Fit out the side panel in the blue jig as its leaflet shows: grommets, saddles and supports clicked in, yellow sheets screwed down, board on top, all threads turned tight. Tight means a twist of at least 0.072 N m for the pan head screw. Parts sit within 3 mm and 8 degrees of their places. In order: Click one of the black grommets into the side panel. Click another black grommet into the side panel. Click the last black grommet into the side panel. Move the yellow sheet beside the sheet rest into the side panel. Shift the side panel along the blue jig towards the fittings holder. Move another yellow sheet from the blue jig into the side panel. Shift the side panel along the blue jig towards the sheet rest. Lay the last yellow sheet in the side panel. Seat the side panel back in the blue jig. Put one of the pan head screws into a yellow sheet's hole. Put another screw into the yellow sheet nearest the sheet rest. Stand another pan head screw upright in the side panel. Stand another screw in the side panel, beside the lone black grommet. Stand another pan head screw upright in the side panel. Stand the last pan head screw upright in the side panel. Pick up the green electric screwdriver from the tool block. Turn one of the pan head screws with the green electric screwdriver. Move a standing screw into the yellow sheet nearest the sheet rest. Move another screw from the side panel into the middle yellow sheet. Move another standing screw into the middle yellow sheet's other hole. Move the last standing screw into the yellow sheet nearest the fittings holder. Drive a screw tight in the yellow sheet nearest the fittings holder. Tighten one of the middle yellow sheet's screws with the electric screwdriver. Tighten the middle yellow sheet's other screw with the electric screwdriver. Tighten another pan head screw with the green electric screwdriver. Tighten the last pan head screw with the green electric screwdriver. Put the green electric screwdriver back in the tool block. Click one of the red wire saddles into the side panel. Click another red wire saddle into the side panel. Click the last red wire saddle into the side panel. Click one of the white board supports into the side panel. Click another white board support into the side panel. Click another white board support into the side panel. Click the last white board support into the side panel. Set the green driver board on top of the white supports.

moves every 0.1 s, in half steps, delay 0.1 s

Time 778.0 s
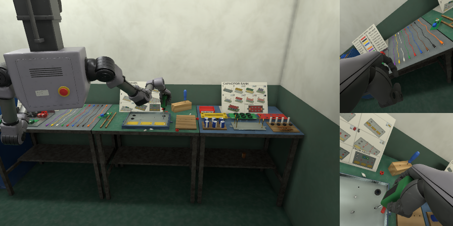C524 R488662668495600501545501589035t516520624i523571626m505571625r487569621l468565609e456616567 L270651588500600500520500402006t516469608i522439609m505457574r489460566l473462560e293643497

R500500500500514500500
R498500499501514498500
R498500499501514498500
R499502502500512500500
R499500502500514500500
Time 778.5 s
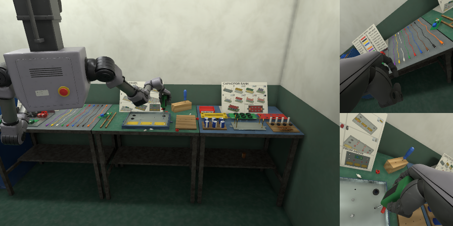C524 R488662668496600502557501582035t516520624i523571626m505571625r487569621l468565609e454616568 L270651588500600500520500402006t516469608i522439609m505457574r489460566l473462560e293643497

R500500500500514500500
R500500500500514500500
R502500501500514500500
R500500500500512500500
R500500500500512500500
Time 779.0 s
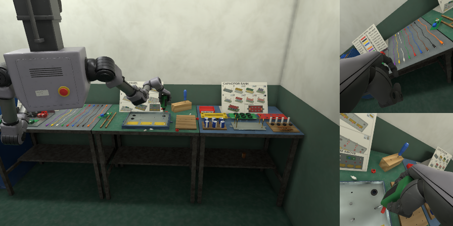C524 R488662668495600502567501574035t516520624i523571626m505571625r487569621l468565609e452616570 L271651588500600500520500402006t516469608i522439609m505457574r489460566l473462560e293643497

R498500499501510498500
R498500499501506498500
R500500500500502500500
R502500501
hold
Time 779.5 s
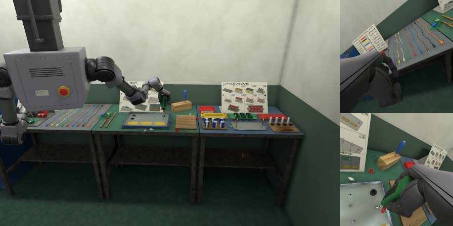C524 R488661668496600503572501569035t516520624i523571626m505571625r487569621l468565609e450616570 L271651588500600500520500402006t516469608i522439609m505457574r489460566l473462560e293643497

R500502500
hold
R500504500
hold
hold
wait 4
